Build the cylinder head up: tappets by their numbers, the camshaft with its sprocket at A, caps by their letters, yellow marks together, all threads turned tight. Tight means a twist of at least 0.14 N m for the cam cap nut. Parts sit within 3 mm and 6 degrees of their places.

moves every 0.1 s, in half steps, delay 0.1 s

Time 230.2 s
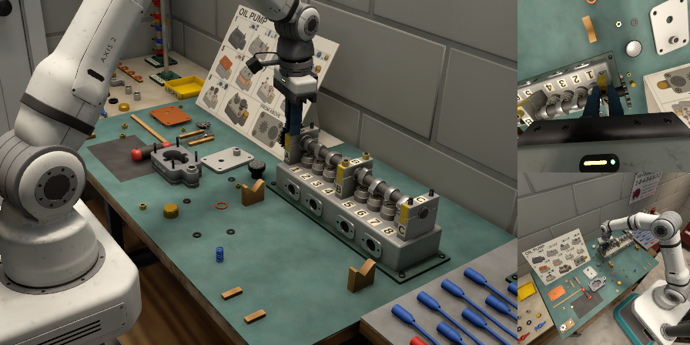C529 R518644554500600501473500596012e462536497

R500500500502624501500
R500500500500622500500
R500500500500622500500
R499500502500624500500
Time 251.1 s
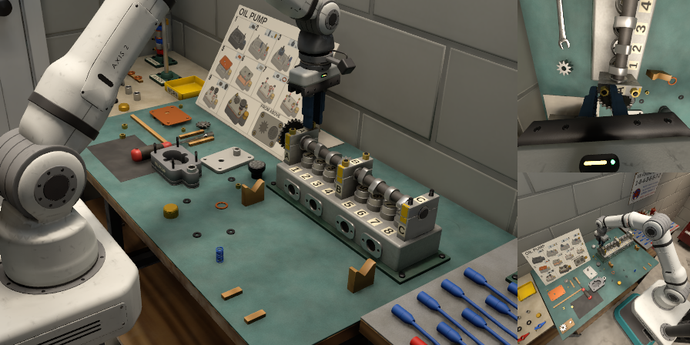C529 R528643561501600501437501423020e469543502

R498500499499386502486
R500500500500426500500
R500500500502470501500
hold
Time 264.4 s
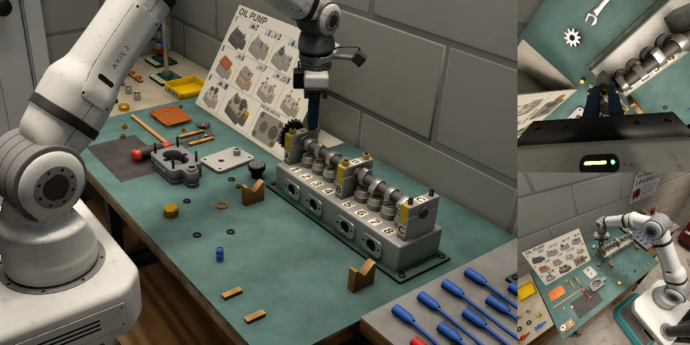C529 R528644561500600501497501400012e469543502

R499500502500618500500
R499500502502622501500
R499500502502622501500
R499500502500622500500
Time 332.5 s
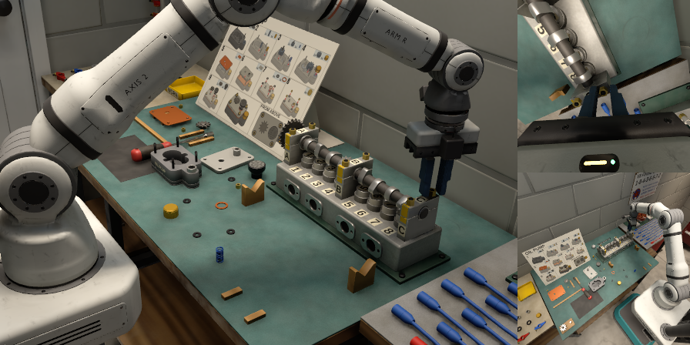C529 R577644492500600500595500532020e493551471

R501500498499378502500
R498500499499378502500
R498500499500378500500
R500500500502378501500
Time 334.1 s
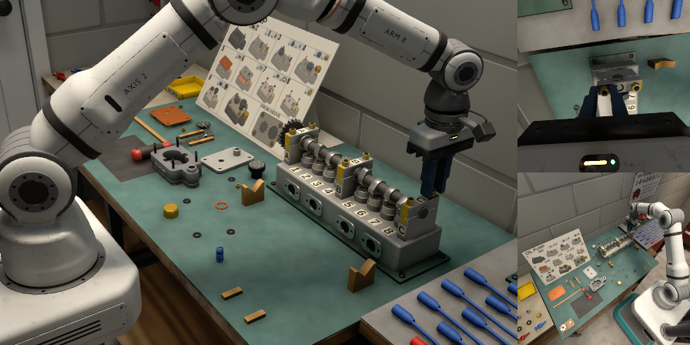C529 R577644492500600501416500446020e493550471

R500500500500470500500
R500500500
hold
hold
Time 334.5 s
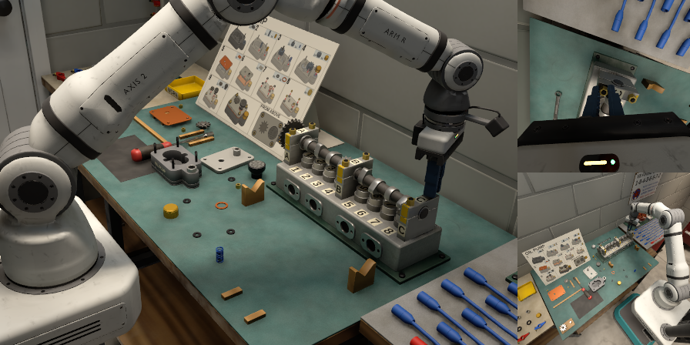C529 R577644492500600501447501415012e493550471

R502500501500508500500
R502500501500550500500
R502500501500594500500
R502500501500618500500
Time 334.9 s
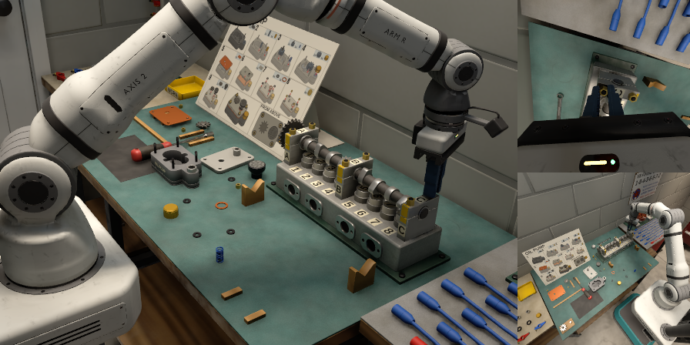C529 R577644492500600501436501423012e493550471

R502500501500622500500
R502500501500624500500
R502500501500624500500
R502500501500624500500
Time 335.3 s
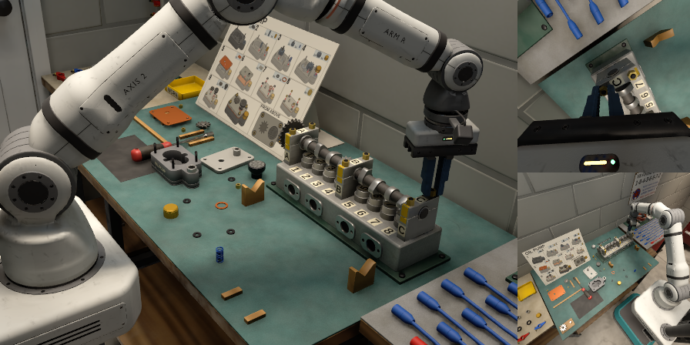C529 R577644492500600501400500496012e493550471

R502500501499624502500
R502500501499626502500
R502500501500626500500
R502500501500624500500
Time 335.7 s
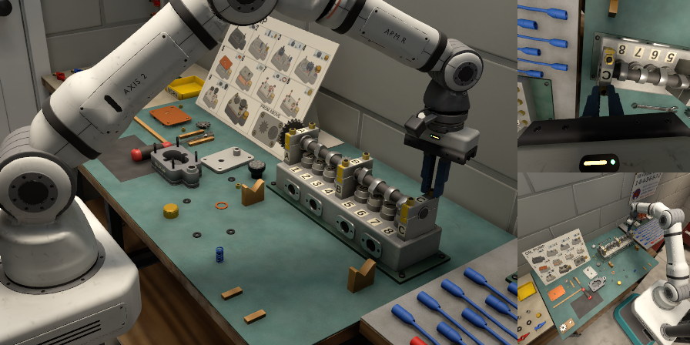C529 R577644492500600501433499574012e493550471

R502500501500624500500
R502500501500624500500
R502500501500624500500
R502500501500624500500
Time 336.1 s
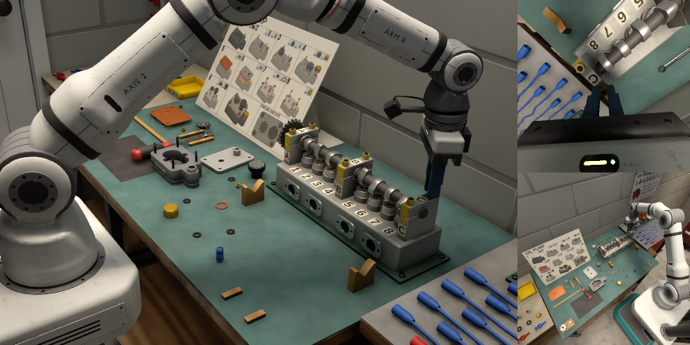C529 R577644492500600501514499599012e493550471

R502500501500624500500
R502500501500624500500
R502500501500624500500
R502500501500624500500
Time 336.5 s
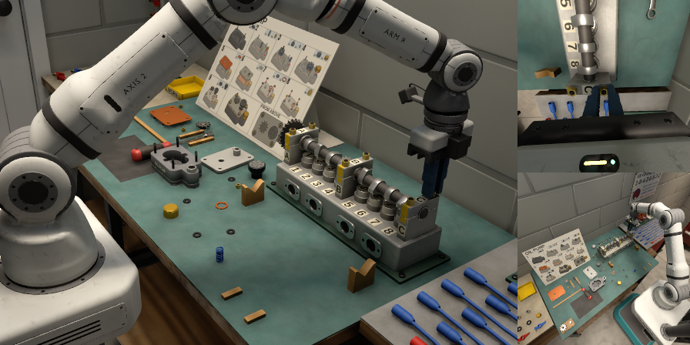C529 R577644492500600501585499553012e493550471

R502500501500624500500
R502500501500624500500
R502500501500624500500
R502500501499624502500
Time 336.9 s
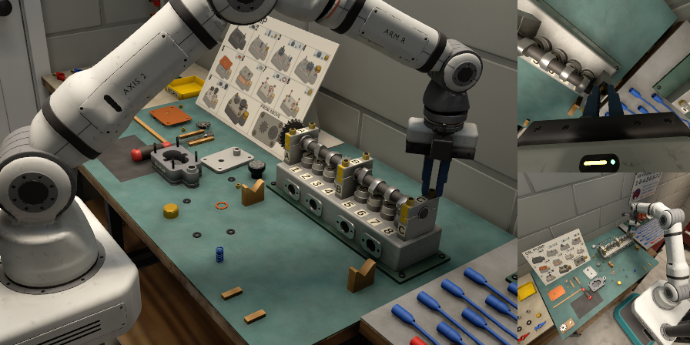C529 R577644492500600501595500469012e493550471

R502500501499616502500
R502500501500576500500
hold
hold
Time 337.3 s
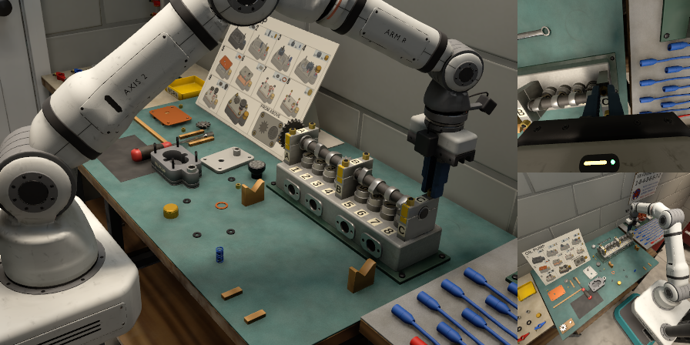C529 R577644492500600501549501413012e493551471

hold
R502500501500502500510
R502500501500502500508
hold
R500500500
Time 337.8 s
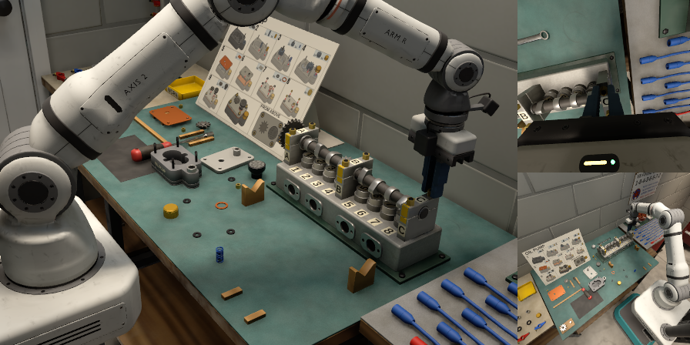C529 R577644492499600501546501411014e493551471

hold
hold
R500500500500474500500
R500500500500428500500
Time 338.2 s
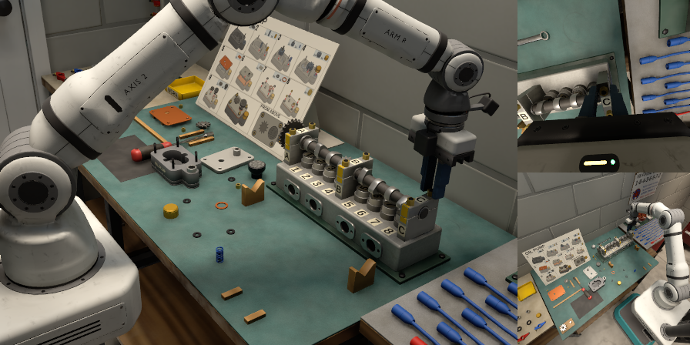C529 R577644492500600501546501411020e493551471

R500500500500392500500
R500498500500380500500
R500500500500378500500
R498500499502378501500
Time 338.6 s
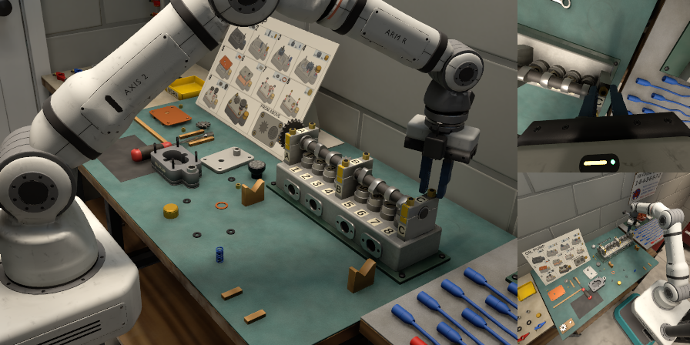C529 R577644492500600500590501457020e493551471

R498500499502378501500
R500498500500378500500
R500498500500378500500
R500500500499378502500
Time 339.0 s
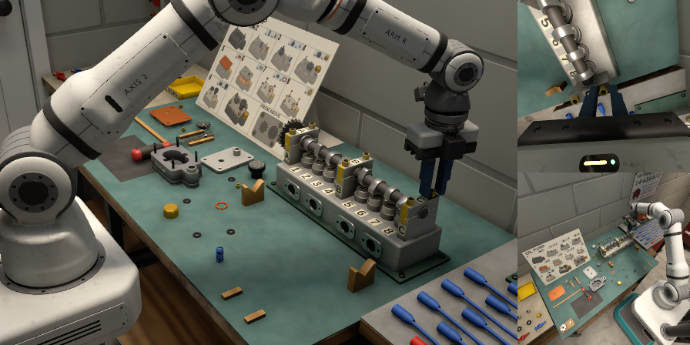C529 R577644492500600500591500542020e493551471

R501500498499378502500
R500500500500376500500
R500498500500378500500
R498498499500378500500
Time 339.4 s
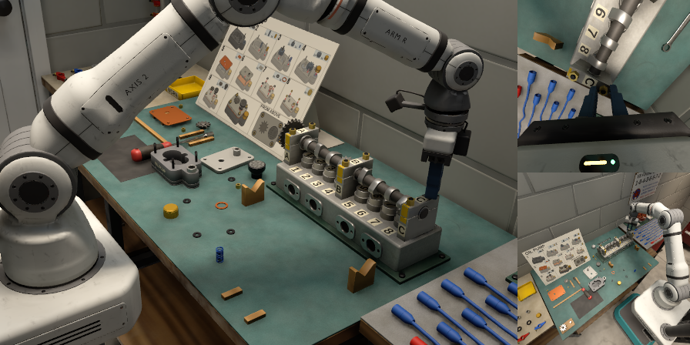C529 R577644492499600499537501593020e493551472

R500500500500378500500
R500500500502378501500
R501500498500378500500
R501500498500378500500
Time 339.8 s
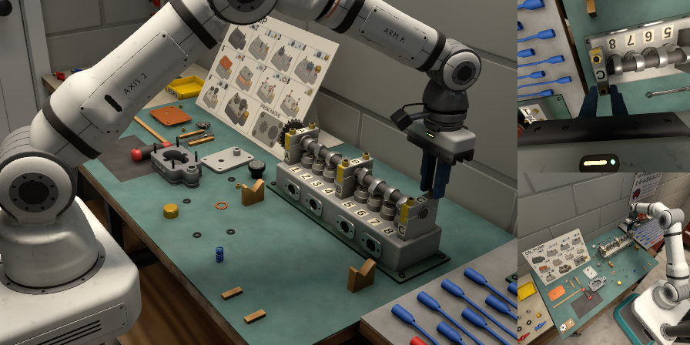C529 R577644493501600500443501582020e493550472

R500500500500378500500
R500498500500378500500
R500500500500378500500
R499500502500378500500
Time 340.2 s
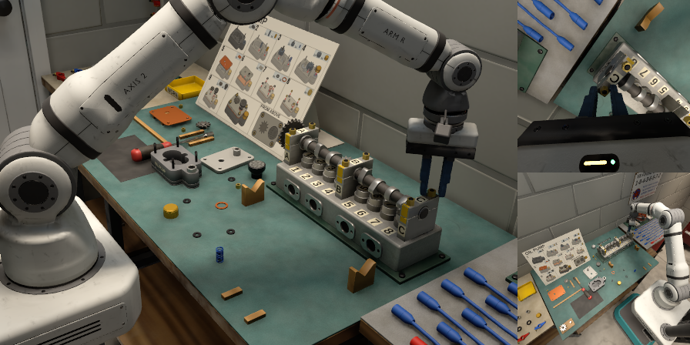C529 R577644492501600500400501509020e493550471

R499500502499378502500
R498498499499378502500
R500498500502404501486
R500500500502450501500
